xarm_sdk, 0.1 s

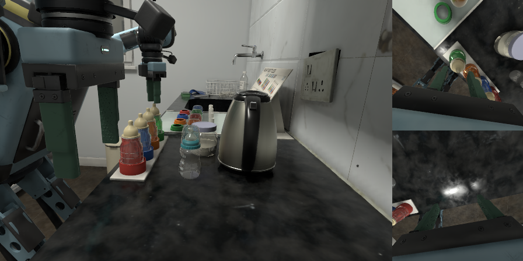R 402 -431 180, 0 1 -100, -1 -100 -1, 89. L 343 122 154, 2 -1 -100, 58 -81 2, 46. Base. Camera 534 -680 276, -5 96 -27, 100 6 3
right.set_servo_cartesian([401.9, -430.7, 179.7, -179.3, -0.1, -0.4])
right.set_gripper_position(686)
left.set_servo_cartesian([342.9, 122.0, 153.6, 178.9, -0.3, 35.6])
left.set_gripper_position(359)
base.move(0.0, 0.0, 0.0)

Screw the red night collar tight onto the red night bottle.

right.set_servo_cartesian([402.0, -430.7, 179.6, -179.3, -0.1, -0.4])
left.set_servo_cartesian([342.9, 122.0, 168.6, 179.0, -0.3, 35.7])
base.move(0.1, 0.1, 0.0)
